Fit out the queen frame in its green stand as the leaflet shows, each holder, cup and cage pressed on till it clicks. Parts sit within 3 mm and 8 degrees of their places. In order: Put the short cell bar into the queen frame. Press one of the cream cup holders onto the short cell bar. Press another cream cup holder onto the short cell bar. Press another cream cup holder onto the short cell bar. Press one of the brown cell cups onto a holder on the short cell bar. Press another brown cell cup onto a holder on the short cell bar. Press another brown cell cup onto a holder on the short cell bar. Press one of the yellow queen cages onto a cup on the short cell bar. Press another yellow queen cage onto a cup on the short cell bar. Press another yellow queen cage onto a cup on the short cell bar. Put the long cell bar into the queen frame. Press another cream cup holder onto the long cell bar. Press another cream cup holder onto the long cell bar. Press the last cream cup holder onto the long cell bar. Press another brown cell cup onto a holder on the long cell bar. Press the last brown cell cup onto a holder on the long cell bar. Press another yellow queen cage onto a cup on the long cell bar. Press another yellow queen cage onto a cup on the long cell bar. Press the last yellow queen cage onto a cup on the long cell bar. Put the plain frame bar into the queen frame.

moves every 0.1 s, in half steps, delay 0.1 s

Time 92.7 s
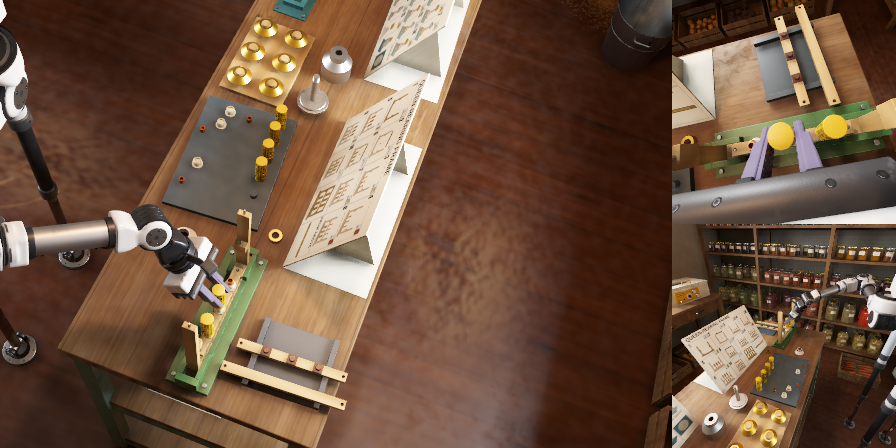C561 R489869410554582481466501406024e372798400

R500526500
R500524500
R500524500
R500524500
R499526502
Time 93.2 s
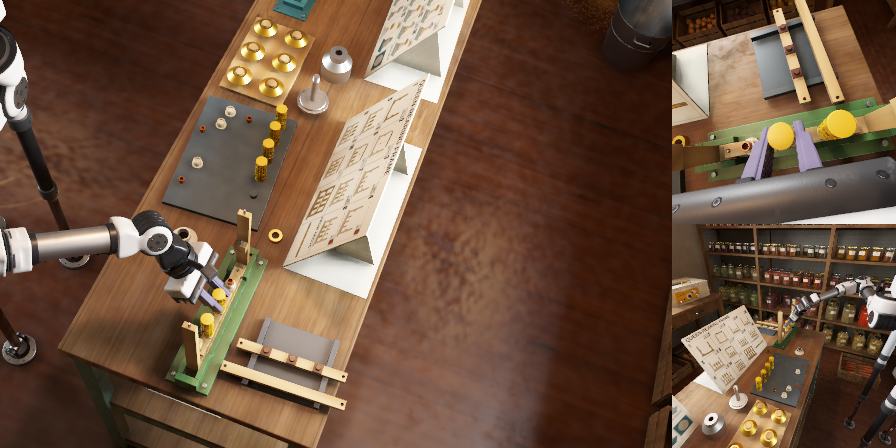C561 R489873410555581481466501406024e373802399

R500524500
hold
hold
R500512500
R500504500501500504511
R500502500
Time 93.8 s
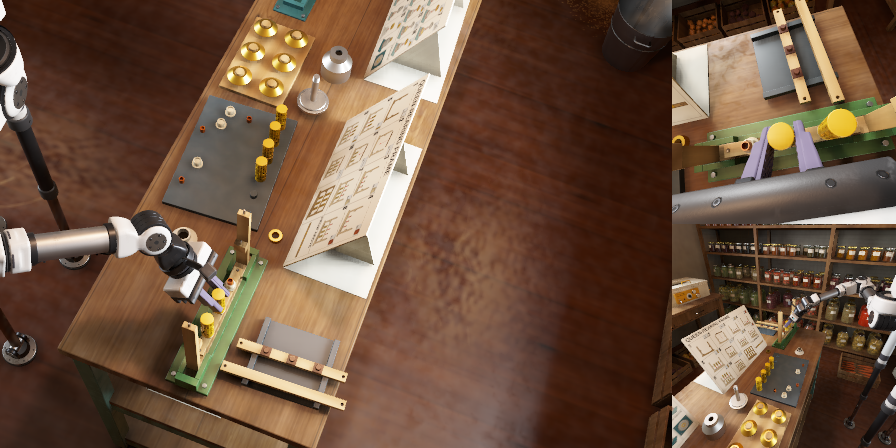C561 R489874410555582481466501406024e373803399

R500500500
Re502490501
hold
hold
R497498501
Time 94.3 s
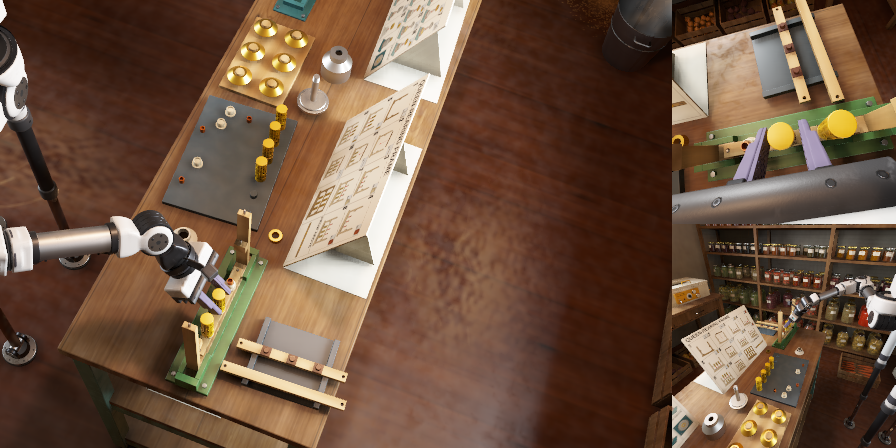C561 R489874410554582481466500406035e373801399

R483486507
R464472513
R449460521
R446458528
R465468535
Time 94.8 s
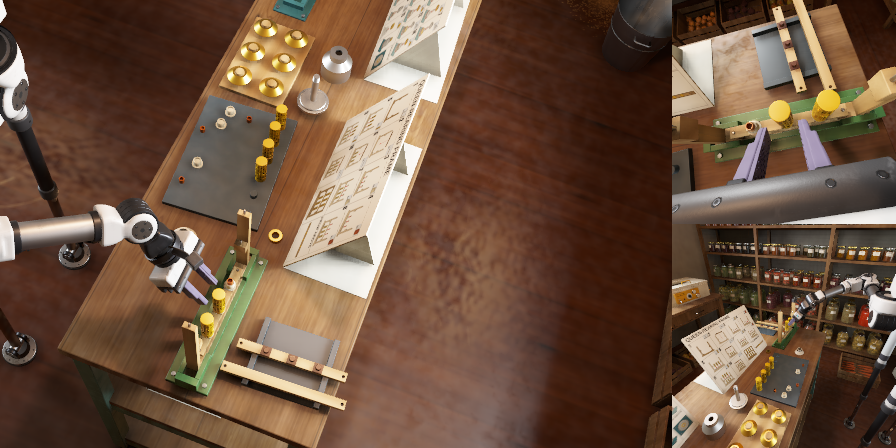C561 R479866415554582481466500406035e364796401

R487484538
R507494542
R518498553500498500500e535494495
R527500575e561496493
R535502596500498500500e583498492
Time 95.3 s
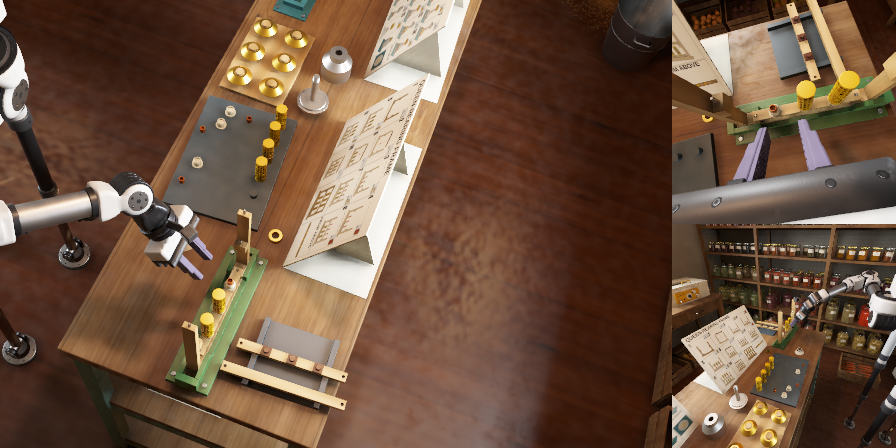C561 R480864426554582481467500406035e367794401

R537502608500496500500e597502495
R536500605e599502500
R531500589500498500500e589502505
R526500568500498500500e573500510
R519500551
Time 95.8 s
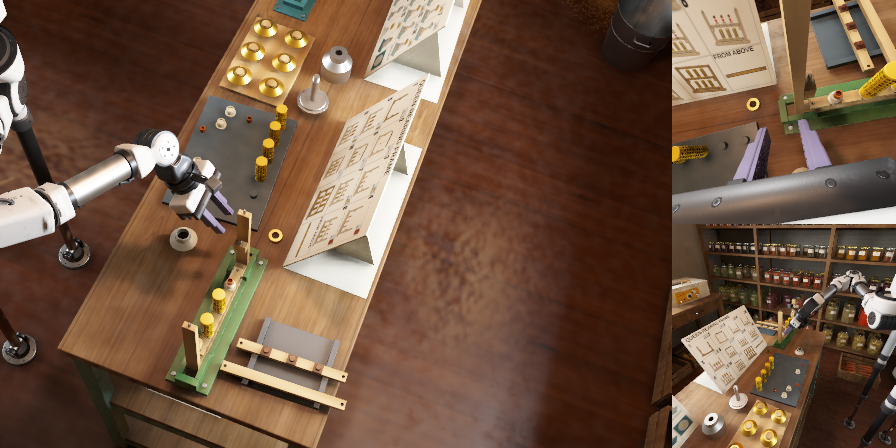C561 R488864451554582482469500405035e391794401

R516500546500498500500
R521500562
R529500584502496501500
R536500601e605500540
R537500608500496500500
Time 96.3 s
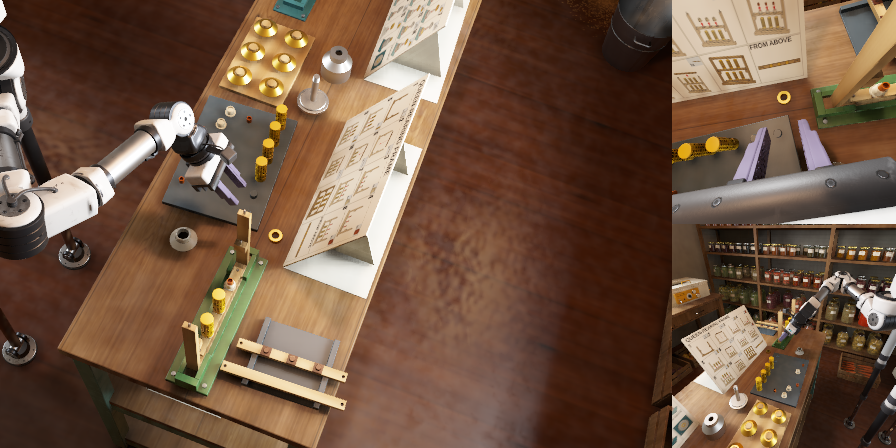C561 R494864469554582484471500404035e409795406

R532498598
R526500579
R519500557501498498500
R514502541
R514516534
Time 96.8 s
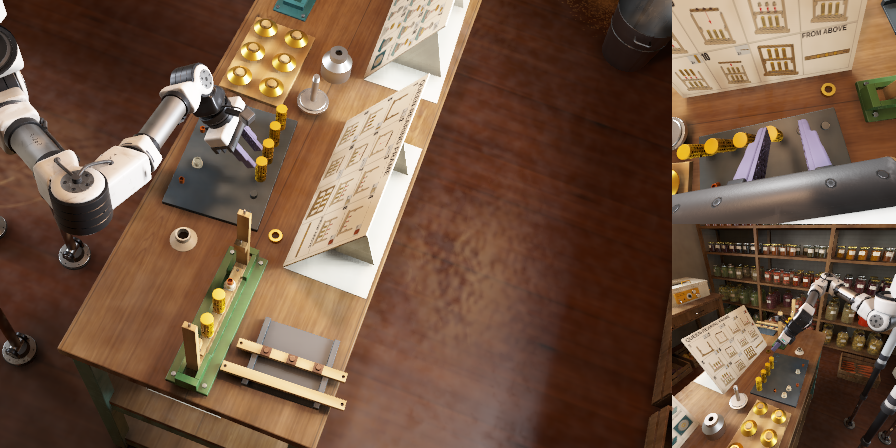C561 R502864491555582485473500404035e434796419

R512530534
R509534524
R503530510
R499518502
hold
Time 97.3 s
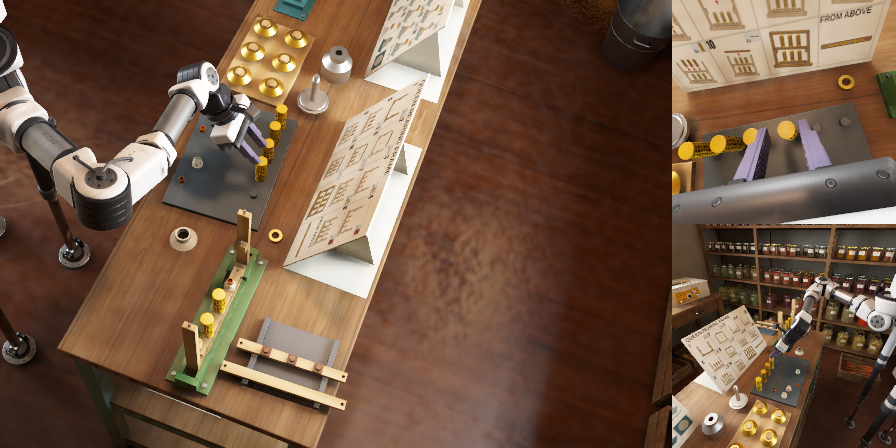C561 R503871496555582485473500404035e440801423

hold
R500500500
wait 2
R512516496
R522532493501500503500
R516548495e509522503
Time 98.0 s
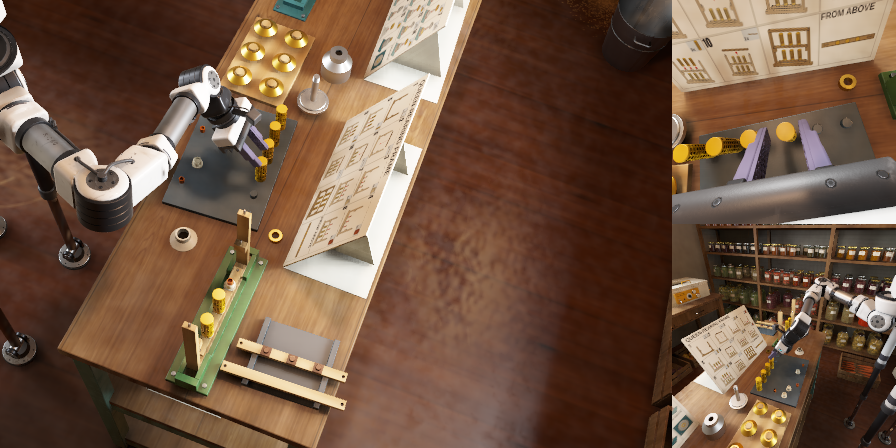C561 R505873495555582485473500404035e440801423

R505554497500500500500
R500546500
R500534500
R500518500
hold
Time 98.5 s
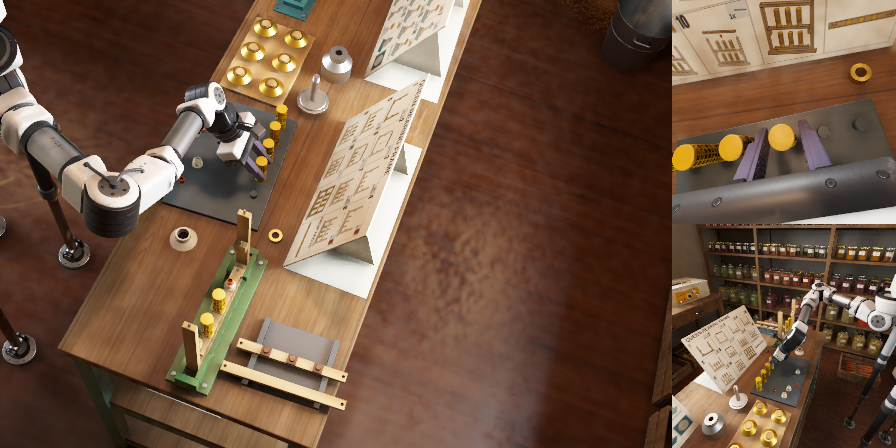C561 R506885495555582485473500404035e442808424

hold
R500500500500500500480
hold
hold
hold
hold
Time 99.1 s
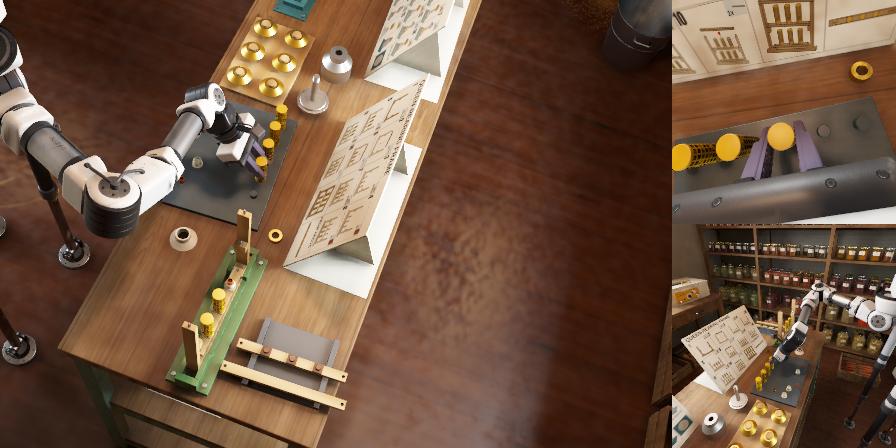C561 R506885495555582485473500404025e442808424

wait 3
R500476500
R499454497
R496448488
R493456478
R491472471
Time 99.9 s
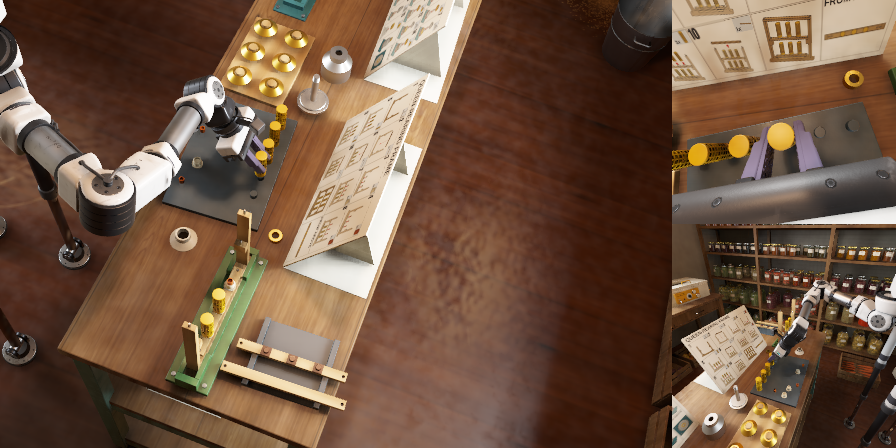C561 R506878494555582485473500404024e440804423

R488484462
R479488438500502500500e443478462
R469484416500504500500
R465482404500504500500
R464482406499504502500
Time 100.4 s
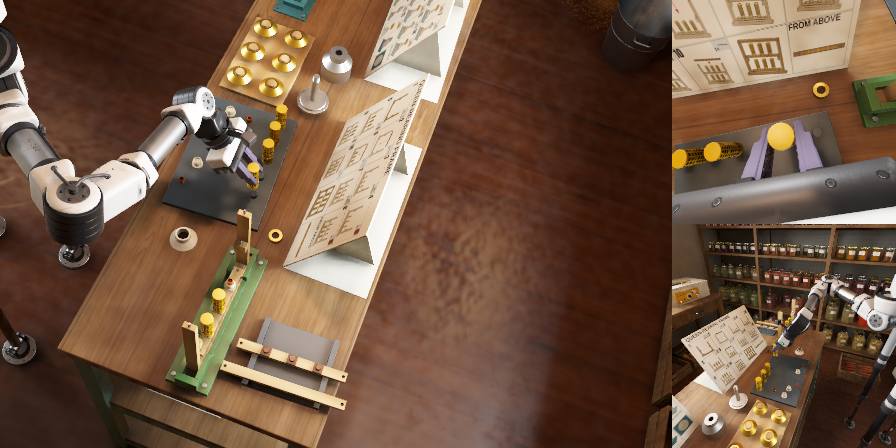C561 R500871477555582484472501404024e421798411

R470484420
R479488438498502499500
R483492452e449484487
R484490454500502500500e453484490
R478486435500504500500
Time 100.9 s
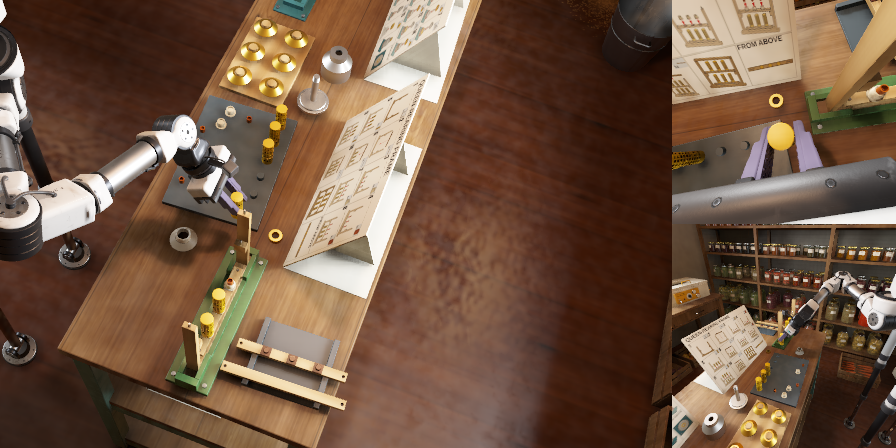C561 R494868460554582483470500405024e404793404

R470482414500504500500
R464482406
R465482410500502500500
R473486425500502500500e425482502
R481488443500502500500e446486503
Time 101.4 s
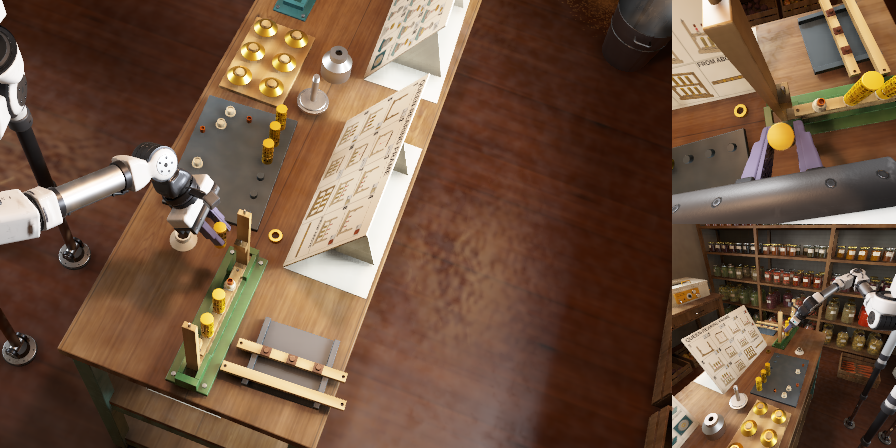C561 R486863438554582481467500406024e380790402

R492492455e466498501
R502498463e481500500
R525506464
R545510467
R544512475
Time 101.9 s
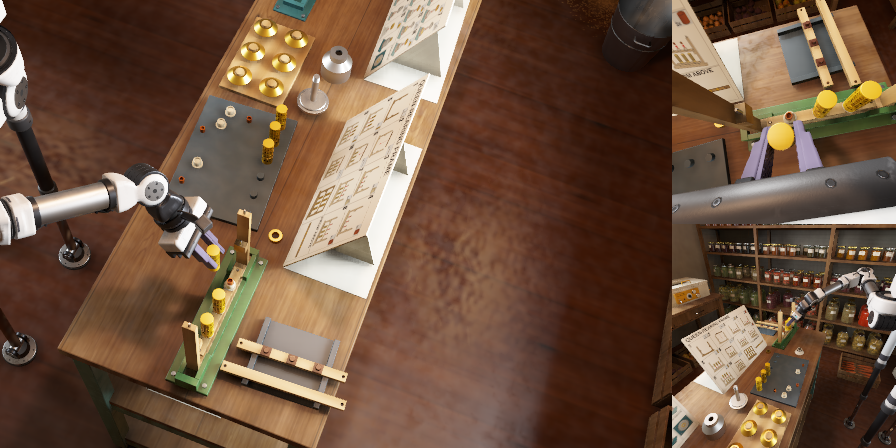C561 R486862427554582481467500406024e376790402

R532512486
R517506493
hold
hold
hold
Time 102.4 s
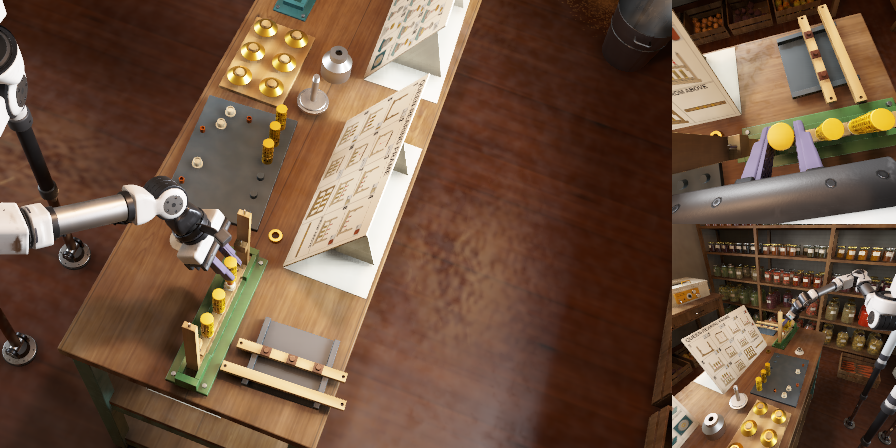C561 R494865423554582481467500406024e382793401

R500502500
hold
R500508500
R498514499
R498518499
R500516500
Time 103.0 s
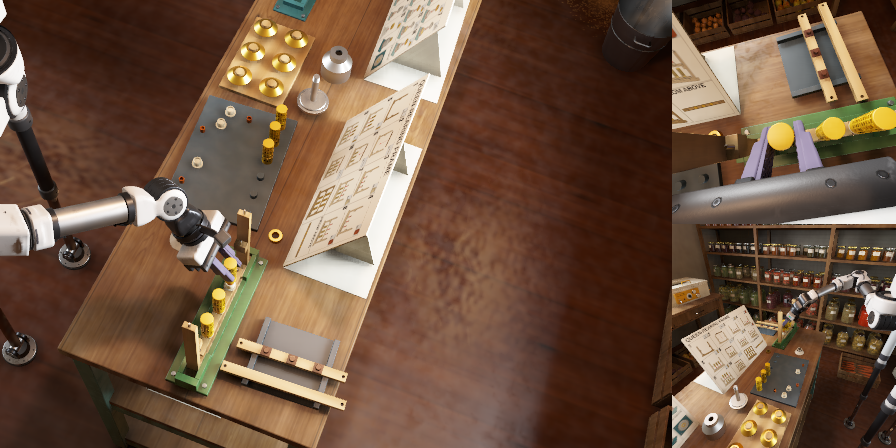C561 R494866423554582481467500406024e382794401

R499518502
R500522500
R500526500
R500526500
R500526500
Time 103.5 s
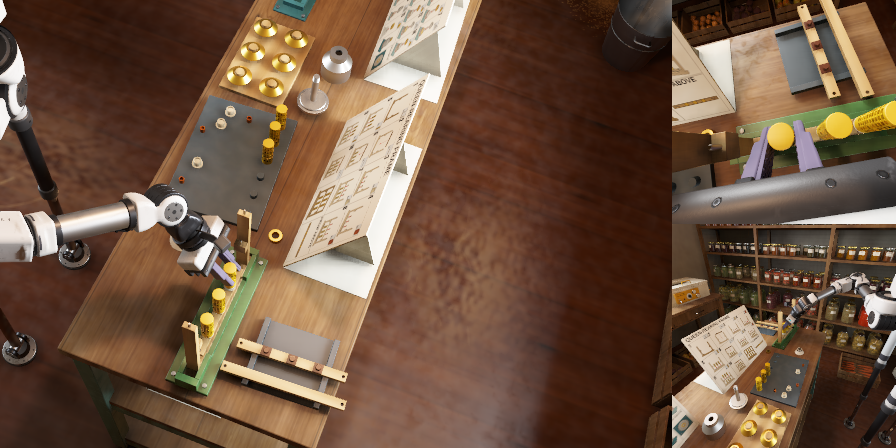C561 R494873423554582481467500406024e383799400

R500524500e505512497
R498524499e504508499
Re504506499
hold
hold
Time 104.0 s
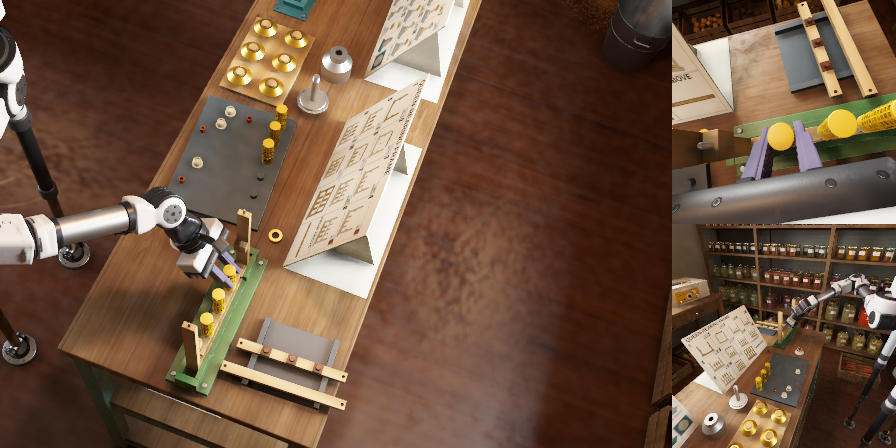C561 R494874423555581481467500406024e383799399

R500512500
R500502500503500503517
R500500500
hold
hold
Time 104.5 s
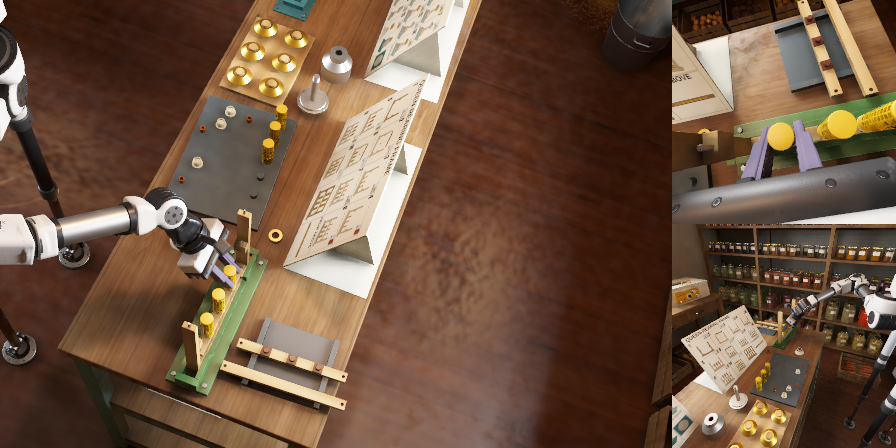C561 R494874423554582482467501406024e383799400

hold
hold
R497498501
R481486506
R464472513
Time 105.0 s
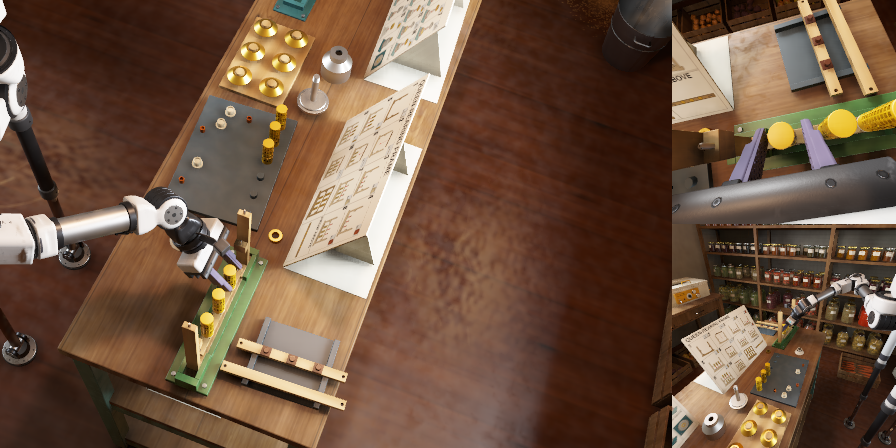C561 R492873424554582482467501406041e382798400

R452460517
R450456517
R466462506
R488470492499500502500e483470511
R514474477501500504500e503482505
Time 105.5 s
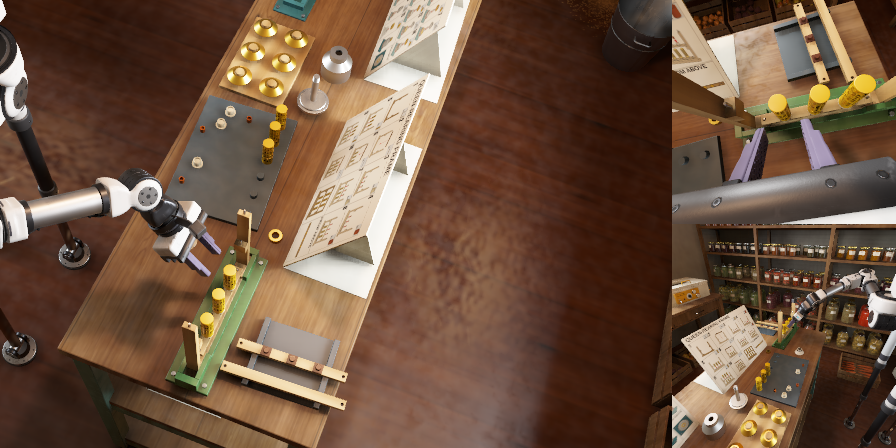C561 R482863426554582481467500406041e372790402

R533476465502498507500e515518492
R549484449504498508500e531528489
R557494437503498510500e547520493
R552502446501498509500e546508496
R541508459503498505500
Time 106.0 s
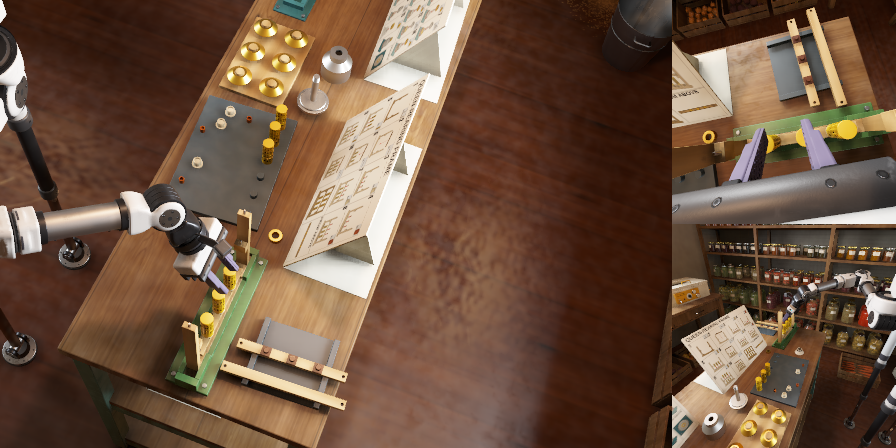C561 R495859413548587484469500405041e380793401

R532510467501498504500
R532514469501500504500
R548522459501500504500
R567532447502498507500
R583540437502498507500
